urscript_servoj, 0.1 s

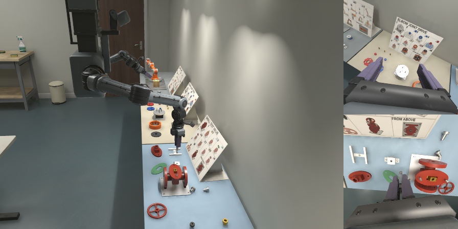R joints 89 44 -110 84 -69 2 -66, 532 -321 1012, 1 0 -100, 26 -97 0, 12. L joints -44 55 62 133 -68 -34 -73, 393 546 1209, 72 26 -64, 34 -94 0, 94. Torso joints 569. Base. Camera 283 -1692 1856, 13 90 -42, 99 -13 3
servoj([1.5565, 0.7758, -1.9221, 1.4582, -1.2036, 0.0273, -1.1439]) # right
rq_move(222) # right
servoj([-0.7625, 0.9546, 1.0893, 2.3233, -1.1868, -0.5870, -1.2660]) # left
rq_move(0) # left
set_torso([0.569])
set_base([0.000, 0.000, 0.0000])

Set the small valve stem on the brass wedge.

servoj([1.5998, 0.8635, -1.9447, 1.4716, -1.2278, 0.0552, -1.2279]) # right
rq_move(255) # right
servoj([-0.7625, 0.9563, 1.0890, 2.3232, -1.1876, -0.5885, -1.2639]) # left
set_base([0.000, 0.000, 0.0002])
